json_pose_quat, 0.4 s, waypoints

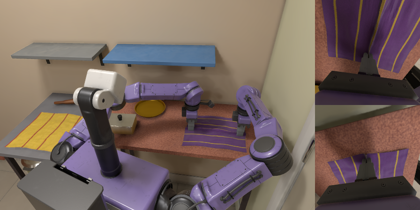R 564 -321 814, 0 0 -100, -97 -25 0, 2. L 508 -101 814, 0 0 -100, -94 -35 0, 2. Base. Camera -252 -359 1536, 70 40 -59, 46 -89 -6
{"right": {"position": [0.564, -0.321, 0.814], "rotation": [0.001, -0.792, 0.611, -0.002], "gripper": 0.002}, "left": {"position": [0.508, -0.101, 0.814], "rotation": [0.000, -0.822, 0.570, -0.001], "gripper": 0.002}, "base": [0.000, 0.000, 0.000]}

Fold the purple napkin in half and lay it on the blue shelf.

{"right": {"position": [0.547, -0.323, 0.858], "rotation": [-0.002, -0.788, 0.615, 0.001]}, "left": {"position": [0.488, -0.103, 0.859], "rotation": [0.001, -0.821, 0.571, 0.003]}}
